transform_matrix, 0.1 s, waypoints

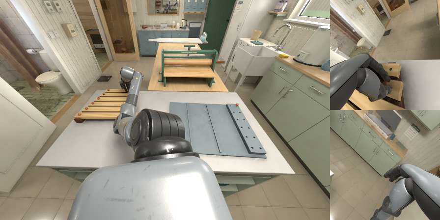R 586 -69 336, 0 0 -100, 100 0 0, 96, tips 17 -13 122, 29 106 123, 6 107 125, -18 107 121. L -138 835 81, 1 0 -100, 58 -82 0, 8, tips 17 -34 123, 24 -56 124, 6 -61 125, -14 -43 56. Base. Head 83 45. Camera 60 80 586, 8 71 -70, 99 -12 0
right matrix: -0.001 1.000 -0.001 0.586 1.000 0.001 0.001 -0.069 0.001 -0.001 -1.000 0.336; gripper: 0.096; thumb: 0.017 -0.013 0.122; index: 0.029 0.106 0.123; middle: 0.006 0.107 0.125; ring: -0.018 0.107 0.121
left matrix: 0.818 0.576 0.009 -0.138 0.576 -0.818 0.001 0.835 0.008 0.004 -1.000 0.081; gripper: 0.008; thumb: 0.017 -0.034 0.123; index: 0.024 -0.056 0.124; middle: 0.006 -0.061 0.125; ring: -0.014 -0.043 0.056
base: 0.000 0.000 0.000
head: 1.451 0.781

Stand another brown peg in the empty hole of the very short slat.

right matrix: -0.001 1.000 -0.001 0.585 1.000 0.001 0.000 -0.069 0.000 -0.001 -1.000 0.338; index: 0.029 0.106 0.124
left matrix: 0.824 0.566 0.009 -0.138 0.566 -0.824 -0.001 0.835 0.007 0.007 -1.000 0.078; gripper: 0.010; thumb: 0.017 -0.033 0.123; index: 0.024 -0.058 0.124; middle: 0.006 -0.063 0.125; ring: -0.013 -0.041 0.057
base: 0.000 0.000 0.001
